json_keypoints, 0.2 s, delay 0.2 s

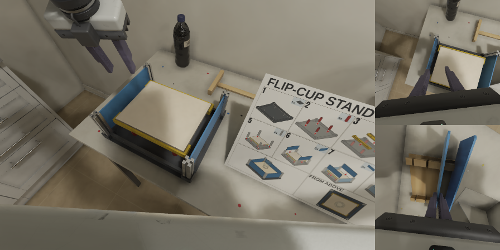R 461 -586 888, 5 29 -95, -98 18 0, 7. L 506 201 1049, 29 0 -96, 0 -100 0, 50. Base. Head 3 56. Camera 141 4 1331, 56 3 -83, 5 -100 0
{"right": {"points": [454.6, -621.1, 1002.5, 473.9, -588.3, 887.9, 447.6, -583.4, 888.0]}, "left": {"points": [471.0, 200.9, 1163.7, 506.4, 166.1, 1049.1, 506.4, 235.6, 1049.0]}, "base": [0.0, 0.0, 0.000], "head": [0.052, 0.979]}

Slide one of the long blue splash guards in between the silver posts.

{"right": {"points": [453.7, -621.9, 1013.5, 469.7, -588.7, 898.9, 450.0, -585.0, 899.0]}, "left": {"points": [470.9, 200.9, 1163.7, 506.3, 166.0, 1049.1, 506.3, 235.6, 1049.0]}, "base": [-0.1, 0.0, 0.000], "head": [0.051, 0.978]}
